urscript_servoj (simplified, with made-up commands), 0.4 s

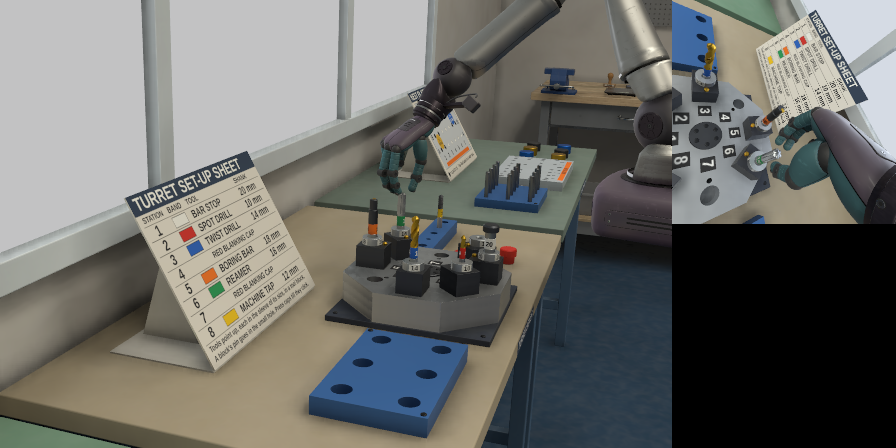R joints 22 33 38 108 24 22 -74, 507 165 208, 0 0 -100, 50 86 0, 23, tips 15 27 124, 24 65 125, 7 66 125, -10 41 60, -22 41 54. Torso joints 741. Base. Camera -185 1636 590, 48 -83 -27, -86 -50 2
servoj([0.3872, 0.5731, 0.6672, 1.8935, 0.4268, 0.3899, -1.2852])
rq_move(193)
set_thumb([0.015, 0.027, 0.124])
set_index([0.024, 0.065, 0.125])
set_middle([0.007, 0.066, 0.125])
set_ring([-0.010, 0.041, 0.060])
set_little([-0.022, 0.041, 0.054])
set_torso([0.741])
set_base([0.000, 0.000, 0.0000])

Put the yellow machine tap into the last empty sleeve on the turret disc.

servoj([0.5854, 0.5234, 0.6839, 1.8318, 0.4293, 0.5969, -1.3912])
rq_move(185)
set_thumb([0.015, 0.026, 0.124])
set_index([0.024, 0.067, 0.125])
set_middle([0.007, 0.068, 0.125])
set_ring([-0.010, 0.041, 0.063])
set_little([-0.021, 0.039, 0.057])
